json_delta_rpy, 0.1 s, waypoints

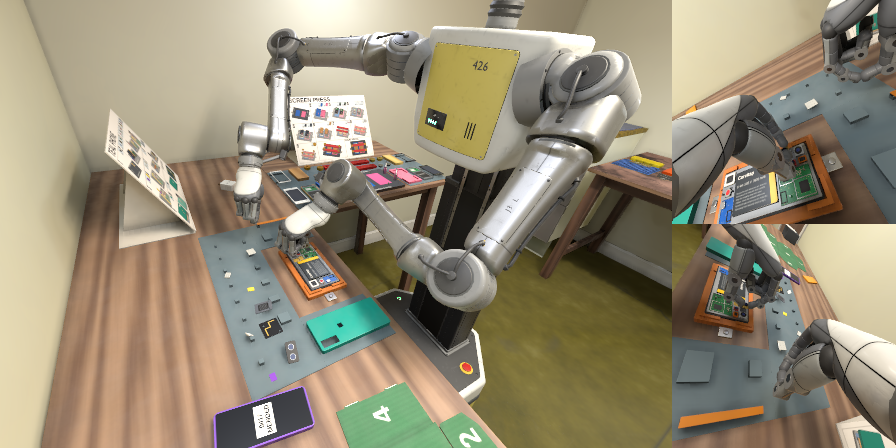R 546 -239 53, 0 0 -100, 50 87 0, 0, tips 19 44 122, 20 57 123, 7 47 73, -11 45 65. L 494 -90 33, 4 -14 -99, -99 -11 -2, 0, tips 18 -38 122, 19 -61 124, 7 -47 75, -11 -44 66. Base. Camera 744 495 528, -45 -71 -54, -86 50 7

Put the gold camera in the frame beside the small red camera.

{"right": {"position": {"x": 0.2, "y": -0.2, "z": 0.1}, "rotation": {"roll": -0.3, "pitch": 0.0, "yaw": -0.1}, "thumb": {"thumb_x": 0.3, "thumb_y": 2.3, "thumb_z": -1.5}, "index": {"index_x": 0.3, "index_y": -2.1, "index_z": -1.0}, "middle": {"middle_x": -0.1, "middle_y": 0.1, "middle_z": 0.3}, "ring": {"ring_x": 0.0, "ring_y": 0.0, "ring_z": 0.1}}, "left": {"position": {"x": -2.0, "y": -0.4, "z": -5.8}, "rotation": {"roll": 0.1, "pitch": 0.3, "yaw": -0.2}, "thumb": {"thumb_x": 0.1, "thumb_y": -2.8, "thumb_z": -1.1}, "index": {"index_x": 0.1, "index_y": 2.4, "index_z": -1.2}, "middle": {"middle_x": -0.1, "middle_y": 0.1, "middle_z": 0.6}, "ring": {"ring_x": 0.0, "ring_y": 0.5, "ring_z": 0.6}}, "base": {"forward": -0.4, "left": 0.1, "turn_left": 0.0}}
